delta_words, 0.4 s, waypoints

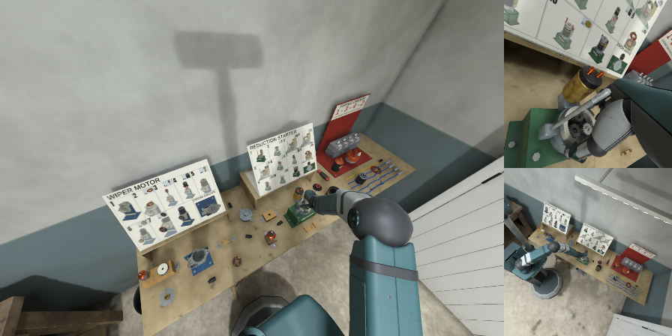R 290 825 438, 0 100 1, 20 -1 98, 50, tips 15 2 124, 15 91 125, 6 44 74. Base. Head 62 50. Camera 961, 0 77 64, 100 0 0

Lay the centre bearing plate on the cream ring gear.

R up 131 near 1 tipaway 0 open 1t500500500i500500500m500500499 B500500500
